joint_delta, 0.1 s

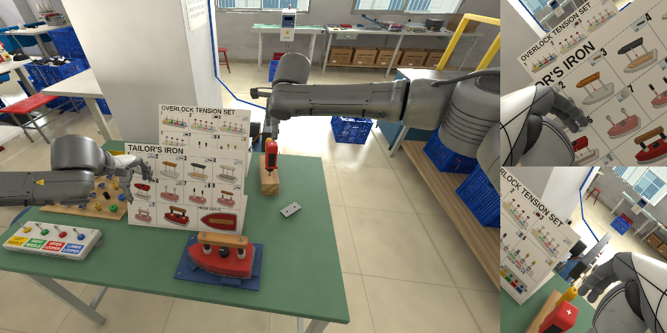R joints 95 33 -87 84 65 -62 71, 776 28 322, 0 1 -100, 98 18 1, 63, tips 12 11 134, 26 91 136, 7 91 136, -11 44 71. L joints 51 94 -76 126 40 -43 72, 568 420 202, 0 0 -100, -100 0 0, 75, tips 11 -6 134, 26 -96 135, 7 -97 135, -11 -44 71. Torso joints 826. Base. Head 8 40. Camera 140 14 694, 76 10 -65, 14 -99 0

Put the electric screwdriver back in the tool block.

R502502502503506496497501t500500500i499500500m500500500r500500500 L500500500500500500500501t500500500i500500500m500500500r500500500 B500500500
